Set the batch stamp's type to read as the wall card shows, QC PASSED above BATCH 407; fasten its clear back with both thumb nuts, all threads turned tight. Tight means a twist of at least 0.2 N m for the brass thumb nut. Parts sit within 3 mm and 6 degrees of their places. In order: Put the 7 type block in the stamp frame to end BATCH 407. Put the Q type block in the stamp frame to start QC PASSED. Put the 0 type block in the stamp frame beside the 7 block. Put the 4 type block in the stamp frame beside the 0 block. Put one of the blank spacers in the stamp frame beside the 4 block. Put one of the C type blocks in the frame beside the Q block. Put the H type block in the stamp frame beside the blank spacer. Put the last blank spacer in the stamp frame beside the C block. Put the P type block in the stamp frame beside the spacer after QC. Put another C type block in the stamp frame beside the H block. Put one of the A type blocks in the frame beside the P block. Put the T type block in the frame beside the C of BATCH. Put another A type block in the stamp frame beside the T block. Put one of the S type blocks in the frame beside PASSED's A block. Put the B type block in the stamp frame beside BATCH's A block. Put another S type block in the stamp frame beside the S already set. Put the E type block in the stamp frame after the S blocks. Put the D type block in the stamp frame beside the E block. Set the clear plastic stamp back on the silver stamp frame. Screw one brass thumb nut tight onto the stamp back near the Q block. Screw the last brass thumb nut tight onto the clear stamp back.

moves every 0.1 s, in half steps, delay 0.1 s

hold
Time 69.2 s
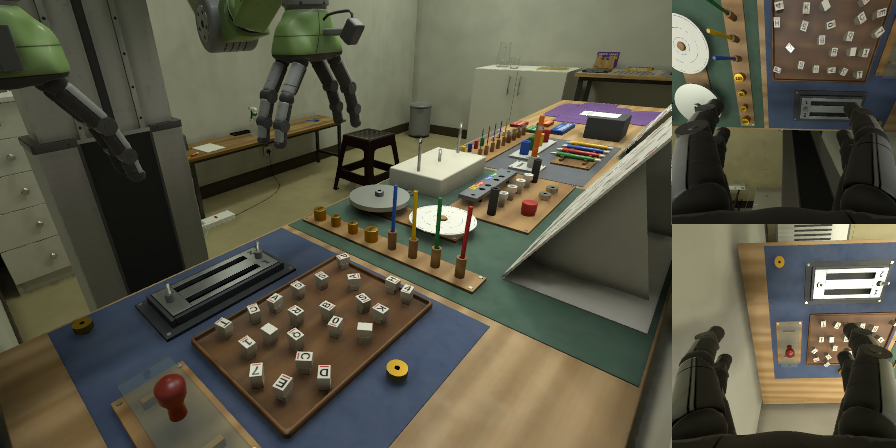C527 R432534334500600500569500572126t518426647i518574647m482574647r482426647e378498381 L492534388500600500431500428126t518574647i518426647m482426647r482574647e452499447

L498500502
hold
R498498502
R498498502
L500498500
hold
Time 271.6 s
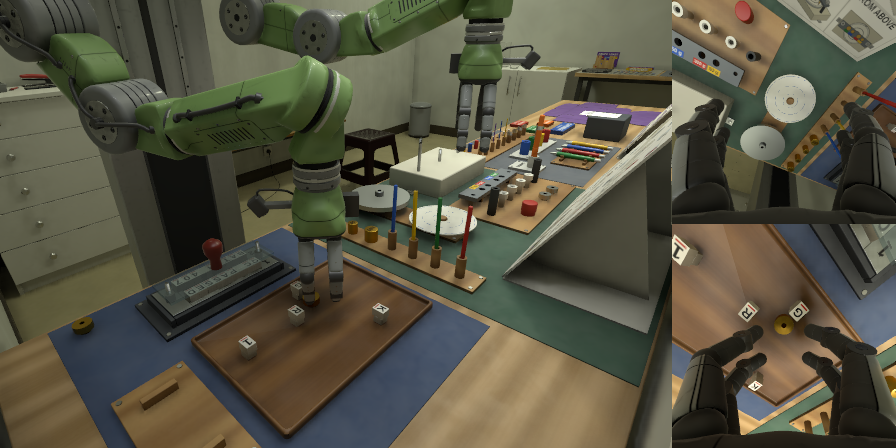C527 R494584362500600500495500600044t518470647i518530646m482530647r482470646e424529392 L562547422500600500474500403126t518574647i518426647m482426647r482574647e496506455

hold
hold
hold
R496498500
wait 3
R500510502t500506500i500495500m500494500r500505500
R500522502498500498500t500512500i500489500m500488500r500511500
R500528502t500513500i500488500m500487500r500512500
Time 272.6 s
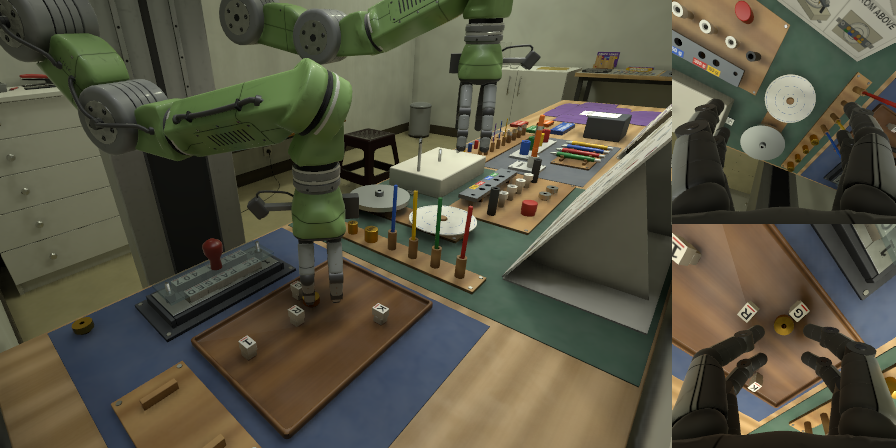C527 R494585362500600500494500600038t518474647i518528647m482527647r482473646e424529392 L562547422500600500474500403126t518574647i518426647m482426647r482574647e496506455

R498524502t500506500i500489500m500494500r500510500
R498514500t500504500i500495500m500495500r500505500
R496506500500502500500t500505498i500494498m500493498r500505498
Rt500509497i500490496m500489496r500508497
R496502500500504500500t500511496i500487495m500489495r500510496
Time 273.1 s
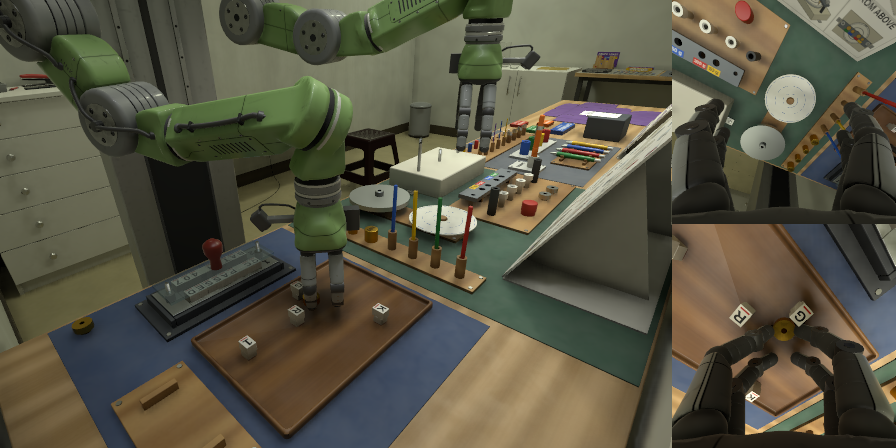C527 R495589362500600499495501600020t518483647i518519647m482514646r482486646e423530392 L562547422500600500474500403126t518574647i518426647m482426647r482574647e496506455

Rt500511496i500486495m500491496r500508497
Rt500511496i500485495m500494498r500506498
Rt500512495i500484494m500495498r500505498
Rt500513495i500482493m500494497r500506497
R496498502t500514495i500481493m500493497r500507497
R498486502t500515494i500480492m500492496r500508496
R498472500m500492497
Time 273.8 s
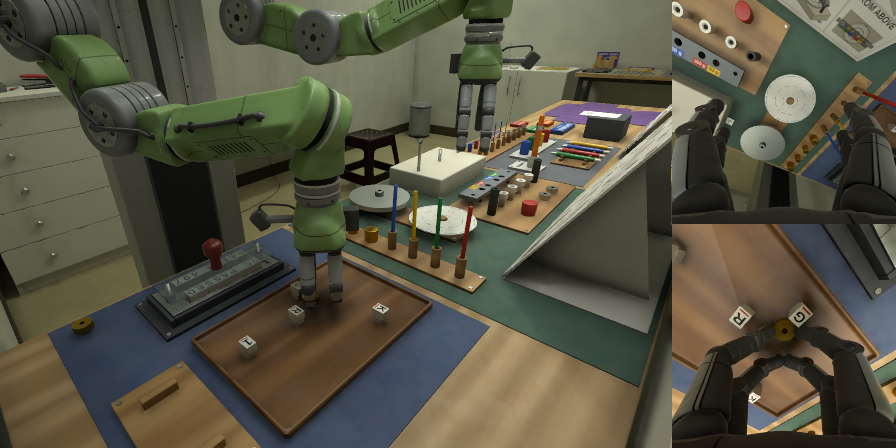C527 R494589362500600499497501600018t518484647i518518646m482505642r482493643e423530392 L562547422500600500474500403126t518574647i518426647m482426647r482574647e496506455

R498452500t500513495i500481493m500494497r500506497
R496440502500496500500t500512495i500483494m500495498r500505498
R494440508500484500500i500484494m500496498r500504498
R489452516500468500500t500494503i500505503m500510504r500492504
R481472527500442502500
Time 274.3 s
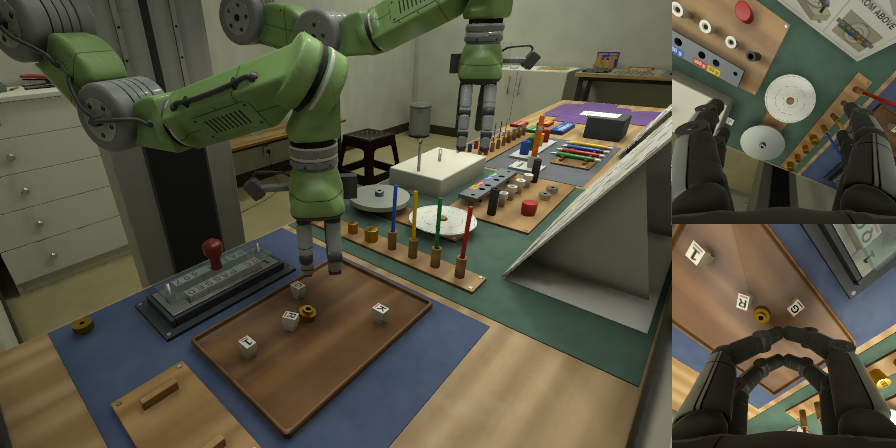C527 R494577363501600499489501599000t518493643i518506642m482505643r482492643e423528393 L562547422500600500474500403126t518574647i518426647m482426647r482574647e496506455

R477490529500436502500t500493503
R483498517502460502500
hold
hold
R498500500500500500500
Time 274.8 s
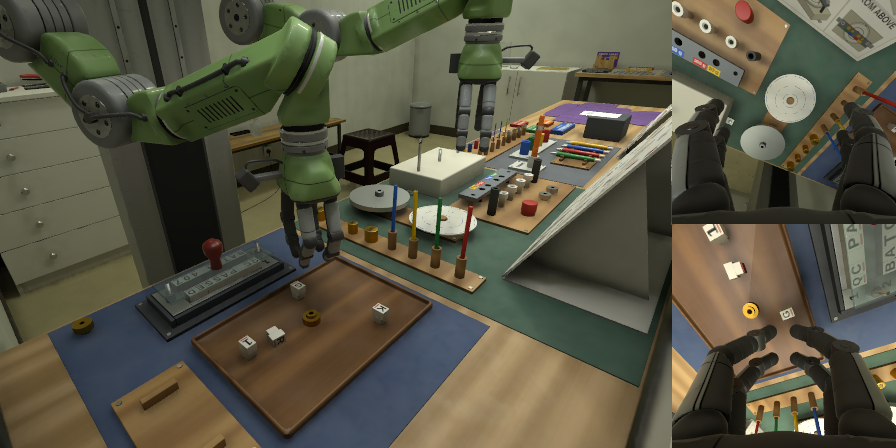C527 R491574367500600500457500590013t518485647i518514647m482514646r482485647e420527395 L562547422500600500474500403126t518574647i518426647m482426647r482574647e496506455

Rt500495502i500505502m500505502r500495502
Rt500479505i500522505m500521505r500479505
Rt500462504i500542504m500542504r500459504
Rt500454498i500550498m500550498r500451498
Rt500464495i500538495m500538495r500462495
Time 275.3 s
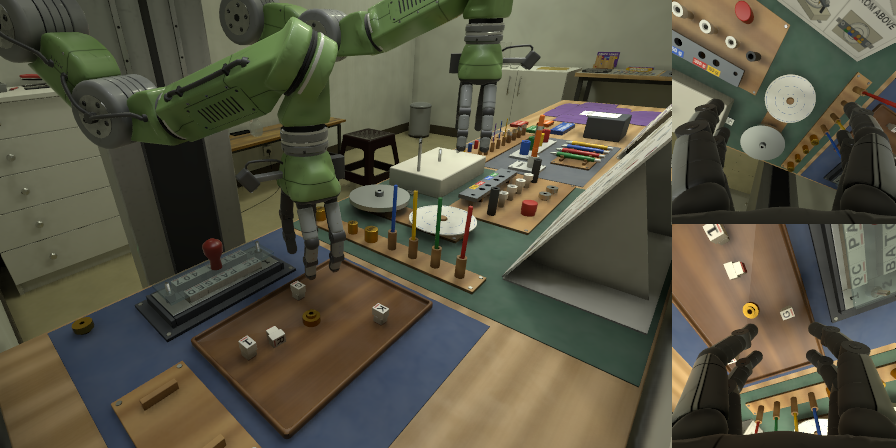C527 R491574367500600500457500590057t518463652i518536652m482536652r482464652e420527395 L562547422500600500474500403126t518574647i518426647m482426647r482574647e496506455

R498498500t500479495m500521495
hold
Rr500497499
hold
Rt500502500i500500499m500499499r500500499
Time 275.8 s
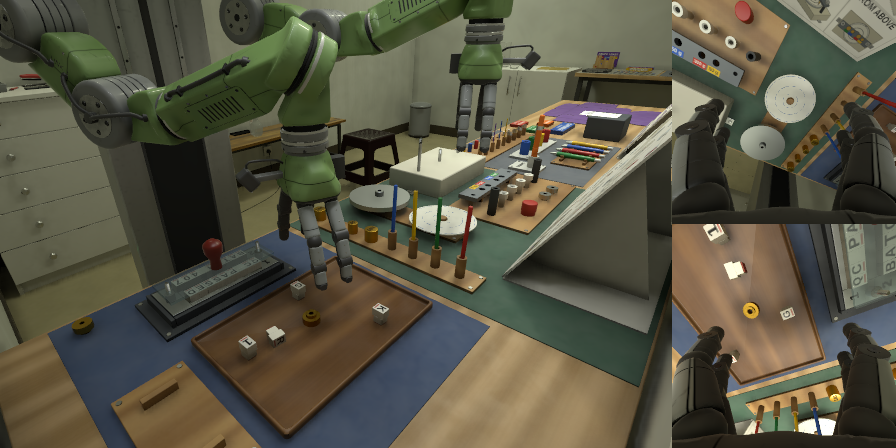C527 R491574367500600500457500590126t518426646i518573647m482574647r482427647e420527395 L562547422500600500474500403126t518574647i518426647m482426647r482574647e496506455

R498500500498498502500t500512500i500494500m500494500r500506500
R498500496498494506500t500513500i500489500m500488500r500511500
R498500490491480516500t500510500i500489500m500488500r500511500
R501498482483464527500t500507500i500490500m500489500r500510500
R503498476473450537500t500505500i500490500m500489500r500510500
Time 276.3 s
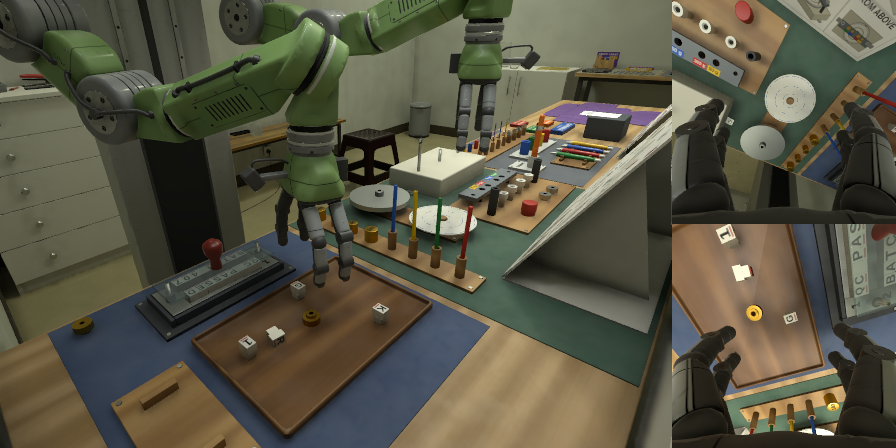C527 R491574366493600495449500586105t518440647i518561647m482560647r482439647e423526394 L562547422500600500474500403126t518574647i518426647m482426647r482574647e496506455

R503500474463440541500t500504500i500490500m500489500r500510500
R503502476455436541500t500505500i500490500m500489500r500510500
R501504476451434536500t500507500i500490499m500489496r500510499
R497504478447434528500t500508500i500489495m500488491r500511495
R493508480443434522500t500508499i500489489m500487485r500511489
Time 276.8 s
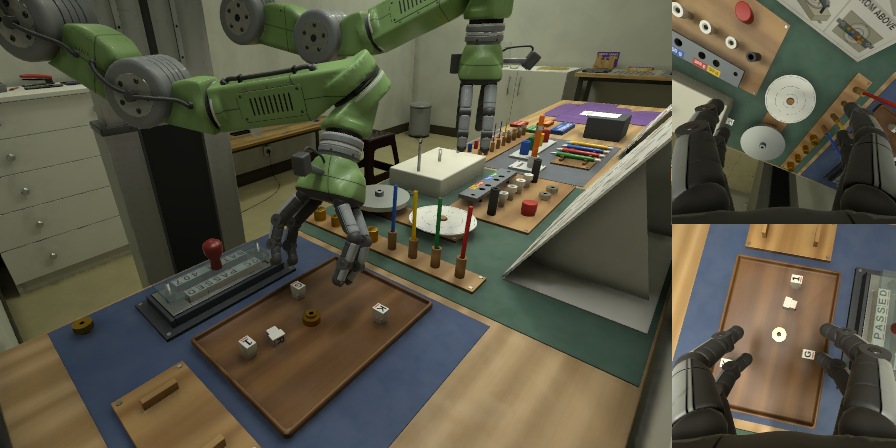C527 R491575358474583451412500547080t518449647i518546646m482543645r482454646e432521399 L562547422500600500474500403126t518574647i518426647m482426647r482574647e496506455

R491510482441436516500t500508496i500488485m500491488r500512485
R491510484442438510500t500508493i500496493m500497493r500504493
R490512486450448504500t500508490i500496494m500499498r500504494
R490514490464460499500t500510488
R494514494478476497500t500509497i500494498m500494498r500506498
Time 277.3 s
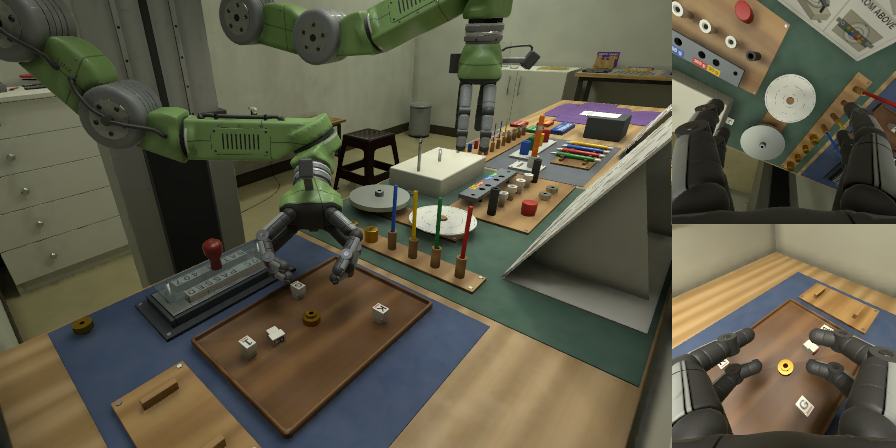C527 R491576352502548412400499497052t518464637i518532632m482532631r482468632e415531406 L562547422500600500474500403126t518574647i518426647m482426647r482574647e496506455

R496514498490490498500t500496504i500501499m500500499r500499499
R498510500t500497501i500501500m500501500r500499500
R498506500t500502495i500500499m500501501r500500499
R496504500t500509496i500489496m500490497r500511496
Rt500501498i500501500m500501500r500499500
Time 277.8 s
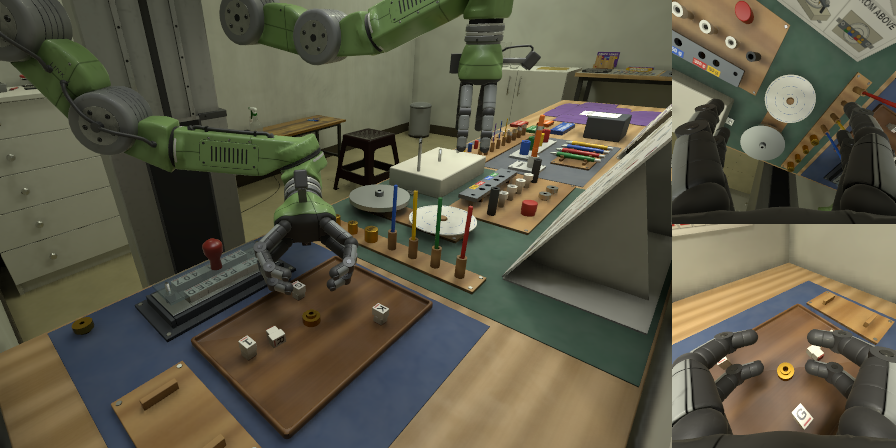C527 R491579351509542410401500490046t518468633i518530630m482530630r482470630e410533406 L562547422500600500474500403126t518574647i518426647m482426647r482574647e496506455

R496500502t500499498i500503501m500503501r500497501
hold
Rt500500498m500497502r500503502
Rm500494503r500506503
Rm500494503r500506503
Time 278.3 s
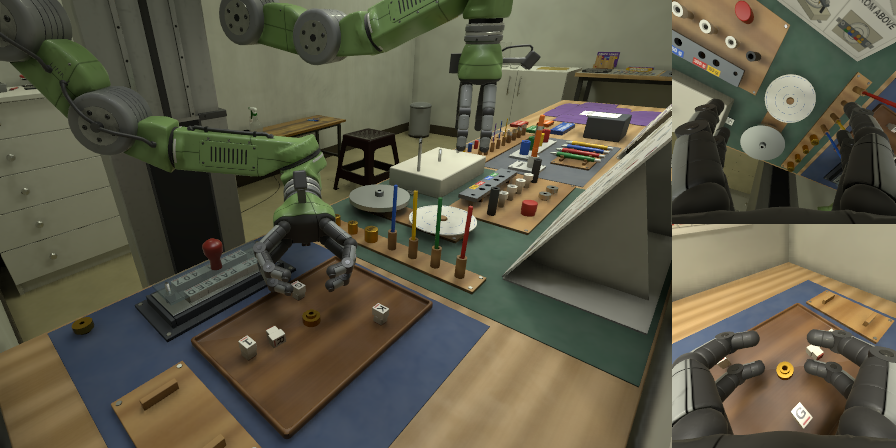C527 R490579352509542410401500490045t518469631i518530630m482528632r482472631e410533406 L562547422500600500474500403126t518574647i518426647m482426647r482574647e496506455

Rm500494503r500506503
Rm500493503r500507503
Rm500493503r500507503
Rm500493502r500507502
Rm500496503r500504503
